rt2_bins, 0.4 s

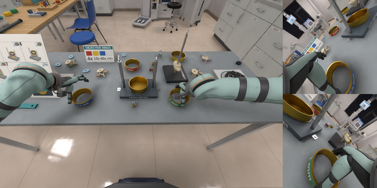R 556 -194 29, -1 0 -100, 100 0 -1, 81, tips 13 -16 100, 18 94 101, 3 94 104. L 550 295 71, 0 -1 -100, -97 25 -1, 81, tips 13 28 92, 17 -107 92, 3 -107 93. Base. Head 0 36. Camera 222 1 475, 62 0 -79, 0 -100 0

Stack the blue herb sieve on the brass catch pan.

0 128 128 128 128 128 128 0 128 128 128 128 128 128 128 128 128 130 135 119 129 129 127 0 128 128 128 128 128 128 128 128 128 128 128 128 128 128
